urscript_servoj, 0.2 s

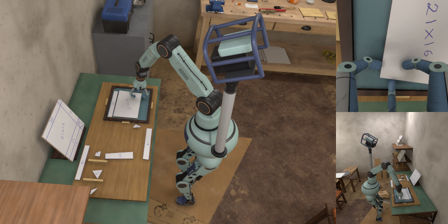R joints 38 44 100 23 32 -38, 424 -296 31, 12 10 -99, 94 -34 8, 48, tips 0 -32 133, 28 16 133, -28 16 133. Torso joints 305. Base. Camera 246 1050 1443, -2 -65 -76, -100 -4 6
servoj([0.6611, 0.7692, 1.7403, 0.4071, 0.5568, -0.6638])
rq_move(169)
set_thumb([0.000, -0.032, 0.133])
set_index([0.028, 0.016, 0.133])
set_middle([-0.028, 0.016, 0.133])
set_torso([0.305])
set_base([0.000, 0.000, 0.0000])

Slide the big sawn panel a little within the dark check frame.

servoj([0.6379, 0.7732, 1.7276, 0.4027, 0.5596, -0.6360])
rq_move(170)
set_thumb([0.000, -0.032, 0.132])
set_index([0.028, 0.017, 0.132])
set_middle([-0.027, 0.016, 0.133])
